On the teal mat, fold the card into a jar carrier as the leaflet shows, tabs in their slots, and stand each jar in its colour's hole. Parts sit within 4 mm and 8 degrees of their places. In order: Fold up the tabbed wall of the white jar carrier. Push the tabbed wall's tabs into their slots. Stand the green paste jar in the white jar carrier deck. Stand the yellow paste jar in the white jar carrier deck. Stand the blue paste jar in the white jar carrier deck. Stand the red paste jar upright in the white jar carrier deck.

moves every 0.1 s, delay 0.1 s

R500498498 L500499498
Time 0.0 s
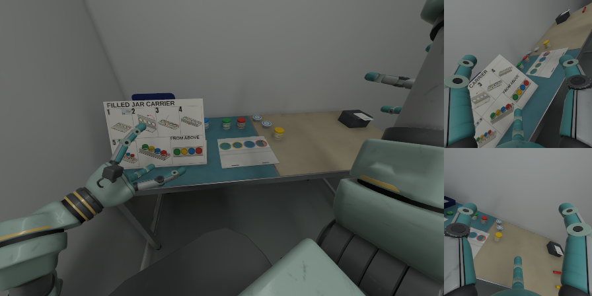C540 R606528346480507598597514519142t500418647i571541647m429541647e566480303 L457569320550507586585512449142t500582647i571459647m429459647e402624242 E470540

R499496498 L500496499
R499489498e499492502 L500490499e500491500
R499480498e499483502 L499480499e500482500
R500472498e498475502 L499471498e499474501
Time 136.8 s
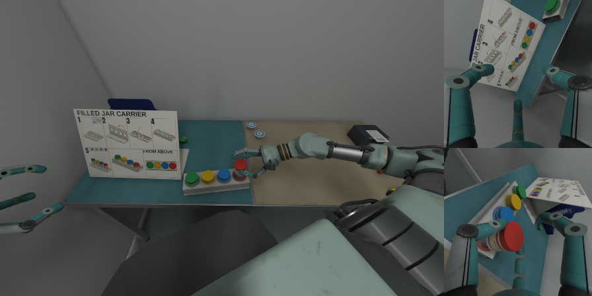C546 R518618339411546503479452585065t500469645i544525647m469523649e627573298 L395581289522557579575541449090t500553647i546473646m454473647e365551174 E476546

R502507495506500504500e502509492
hold
hold
hold
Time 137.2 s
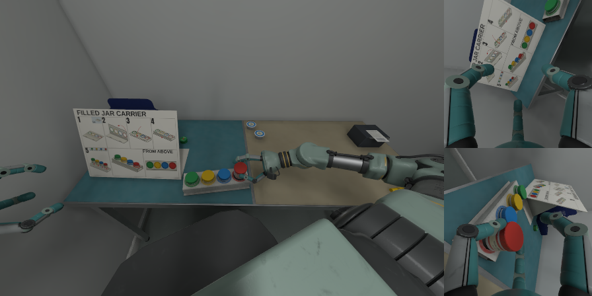C546 R518622337408539507482443580065t500469645i544525647m468523649e627576295 L395581289522557579576541449090t500553647i546473646m454473647e365551174 E476546

hold
R501500499
R501502499501500501500
R501503499
R501503498
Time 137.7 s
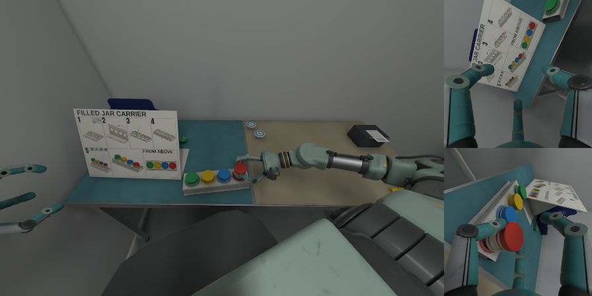C546 R518622337408539507482443580065t500469645i544525647m468523649e627577294 L395581289522557579575541449090t500553647i546473646m454473647e365551174 E476546

R500502495
R500500494499500500500
R500500497495500500500
R501500502491500500500
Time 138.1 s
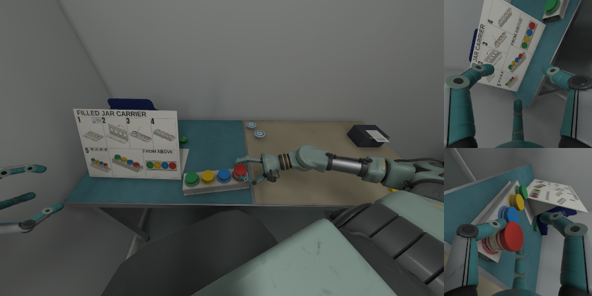C546 R518623336408538508483442580065t500469645i544525647m468523649e627579294 L395581289522557579575541449090t500553647i546473646m454473647e365551174 E476546

R501502506488500500500
R501503508487500500500
R501505506490500500500
R501507503
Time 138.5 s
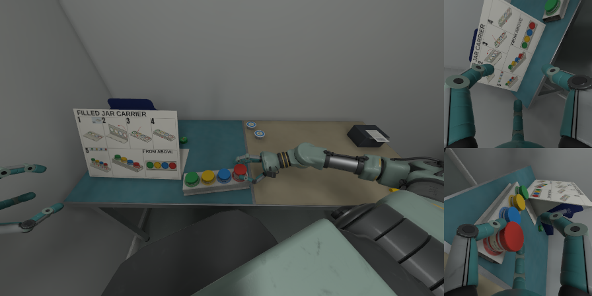C546 R518624338408539503483453586065t500469645i544525647m469524649e626580295 L395581289522557579575541449090t500553647i546473646m454473647e365551174 E476546

R501510500
R500511500
R501510500
R500508500
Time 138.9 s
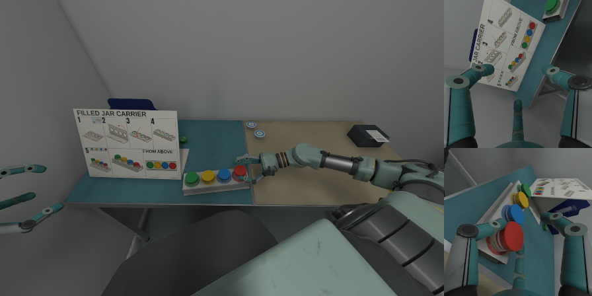C546 R518628339408539501483457589065t500469645i544525647m468523649e625584296 L395581289522557579575541449090t500553647i546473646m454473647e365551174 E476546

R501505499
R501503499
R501501499
hold
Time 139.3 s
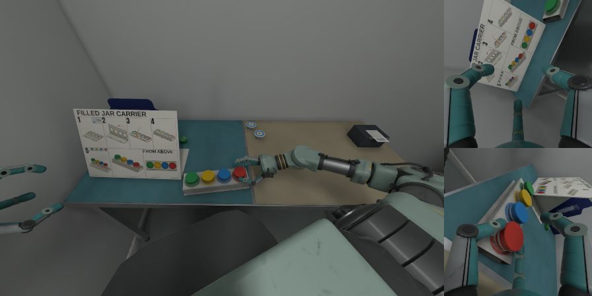C546 R518631339408539501483457589065t500469645i544525647m468523649e624586295 L395581289522557579575541449090t500553647i546473646m454473647e365551174 E476546

hold
hold
Rt500484500m492505500
Rm488507500
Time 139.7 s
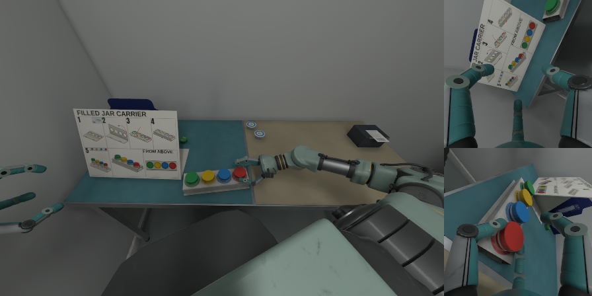C546 R518631339408539501483457589065t500469645i544525647m468523649e624586295 L395581289522557579575541449090t500553647i546473646m454473647e365551174 E476546

Rt500483500m488507500
R500499499m495501499
Rt500499501m500496498
Rt500502501
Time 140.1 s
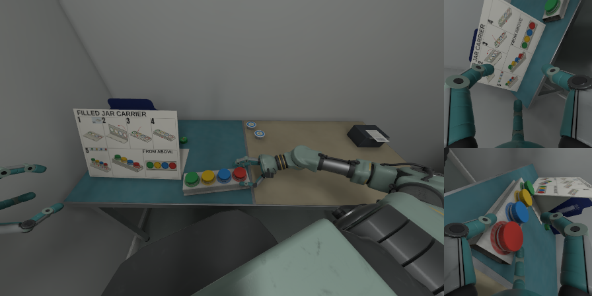C546 R518631339408539501483457589084t500452645i544525647m458529649e624586295 L395581289522557579575541449090t500553647i546473646m454473647e365551174 E476546

Rt500503501m501497498
Rm501498499
hold
hold
R503490499
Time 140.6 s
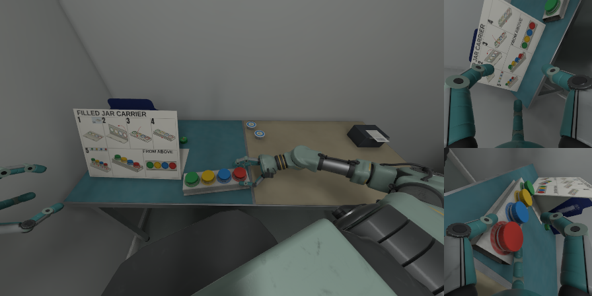C546 R518631339408539501483457589080t500453647i544525647m460524647e624586295 L395581289522557579575541449090t500553647i546473646m454473647e365551174 E476546

R506481499
R515473499
R524471498e514467493
R528471498e514468489
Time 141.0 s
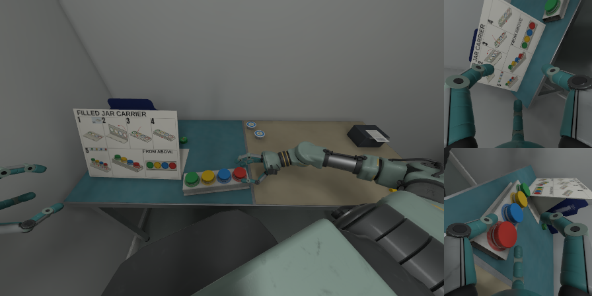C546 R521625339408539501483457589080t500453647i544525647m460524647e626581295 L395581289522557579575541449090t500553647i546473646m454473647e365551174 E476546

R527473498e513478484
R525474498e510491481
R527472498e509507473
R532466499e508519466
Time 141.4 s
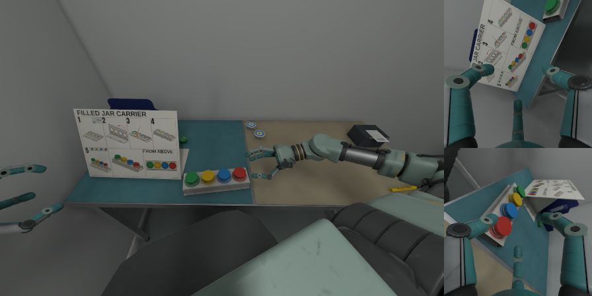C546 R530617339408539501483457589080t500453647i544525647m460524647e631572290 L395581289522557579575541449090t500553647i546473646m454473647e365551174 E476546

R536461499e506522466
R536461499e504517473
R531466499e502512482
R524473499e500509490
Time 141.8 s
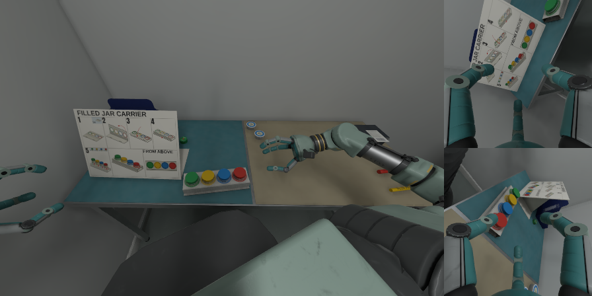C546 R543603339408539501483457589080t500453647i544525647m460524647e633579279 L394581289522557579575541449090t500553647i546473646m454473647e365551174 E476546

R516481499
R508489499
hold
hold
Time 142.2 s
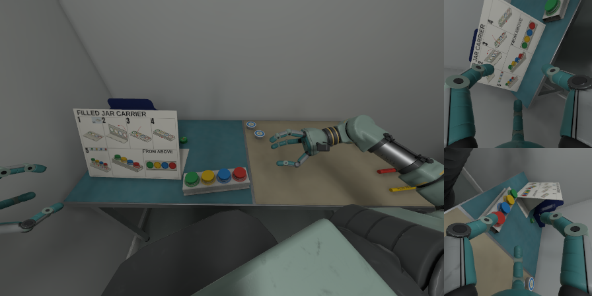C546 R548597339408539501483457589080t500453647i544525647m460524647e633581275 L394581289522557579576541449090t500553647i546473646m454473647e365551174 E476546

hold
hold
hold
hold
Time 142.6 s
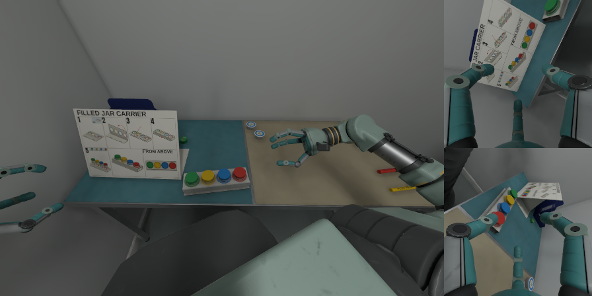C546 R548597339408539501483457589080t500453647i544525647m460524647e633581275 L394581289522557579575541449090t500553647i546473646m454473647e365551174 E476546

hold
hold
hold
hold
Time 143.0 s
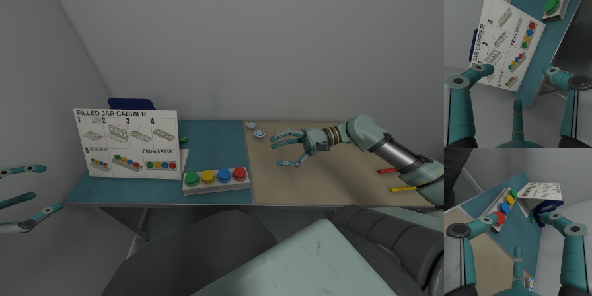C546 R548597339408539501483457589080t500453647i544525647m460524647e633581275 L394581289522557579575541449090t500553647i546473646m454473647e365551174 E476546

done
